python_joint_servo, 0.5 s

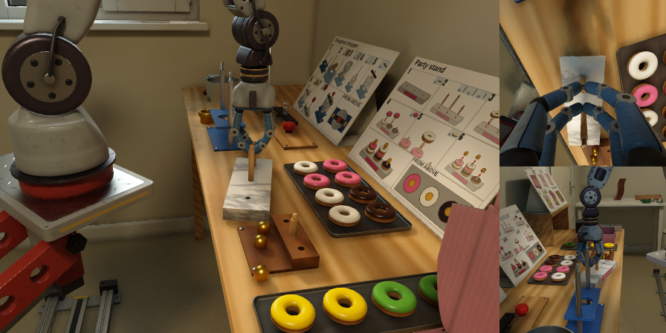R joints 25 21 134 1 24 30, 639 -163 84, 2 0 -100, 56 -83 1, 3, tips 18 -8 145, 18 11 145, -18 6 145, -18 -7 145. Torso joints 398. Base. Camera -20 -662 402, 72 56 -41, 62 -79 2
arm.servo_j([0.440, 0.368, 2.338, 0.022, 0.422, 0.518])
arm.gripper.move(0.003)
arm.move_thumb(0.018, -0.008, 0.145)
arm.move_index(0.018, 0.011, 0.145)
arm.move_middle(-0.018, 0.006, 0.145)
arm.move_ring(-0.018, -0.007, 0.145)
torso.move(0.398)
base.move(0.000, 0.000, 0.000)

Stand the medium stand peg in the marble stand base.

arm.servo_j([0.438, 0.355, 2.327, 0.004, 0.456, 0.536])
arm.gripper.move(0.000)
arm.move_thumb(0.018, -0.004, 0.144)
arm.move_index(0.018, 0.002, 0.143)
arm.move_middle(-0.018, 0.002, 0.143)
arm.move_ring(-0.018, -0.003, 0.143)
